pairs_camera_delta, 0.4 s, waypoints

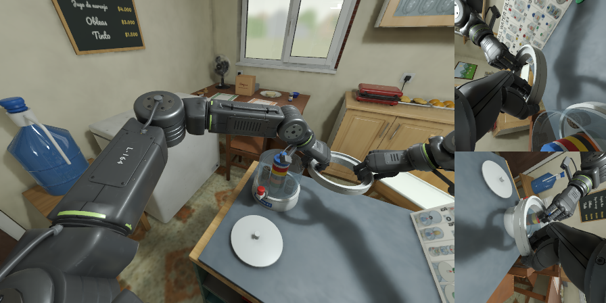R 405 74 491, 14 50 85, -95 -18 26, 13, tips 12 27 104, 20 52 106, 5 52 105, -8 34 48, -18 34 44. L 264 47 529, 14 50 85, -95 -17 26, 13, tips 13 -27 104, 20 -52 105, 5 -52 105, -8 -34 48, -18 -34 44. Base. Head 30 35. Camera 556, 0 -81 -58

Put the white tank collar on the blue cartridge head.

R: position x=-89 y=-84 z=+8 rotation rx=+0.1 ry=+1.7 rz=+1.3 grip=-13 thumb thumb_x=+1 thumb_y=+13 thumb_z=-4 index index_x=-1 index_y=-9 index_z=-3 middle middle_x=-1 middle_y=-7 middle_z=-3 ring ring_x=+0 ring_y=+0 ring_z=+0 little little_x=+0 little_y=+0 little_z=+0 | L: position x=-88 y=-87 z=+13 rotation rx=-0.1 ry=+1.4 rz=+1.5 grip=-13 thumb thumb_x=+1 thumb_y=-13 thumb_z=-5 index index_x=-1 index_y=+9 index_z=-3 middle middle_x=+0 middle_y=+5 middle_z=-2 ring ring_x=+0 ring_y=+0 ring_z=+0 little little_x=+0 little_y=+0 little_z=+0 | base forward=+0 left=+0 turn_left=+0.0 | head pan=-0.1 tilt=+0.0
